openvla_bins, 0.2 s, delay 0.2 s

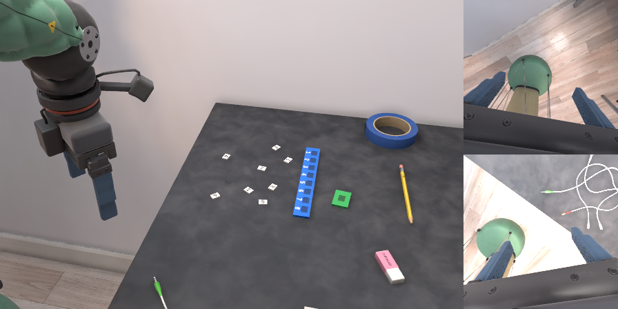R -186 44 650, 1 81 59, 58 48 -66, 95. L -468 -300 980, 2 81 59, 59 47 -66, 110. Camera 1390, -2 -81 -59

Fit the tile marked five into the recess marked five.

149 124 147 124 135 146 70 128 128 128 128 128 128 255
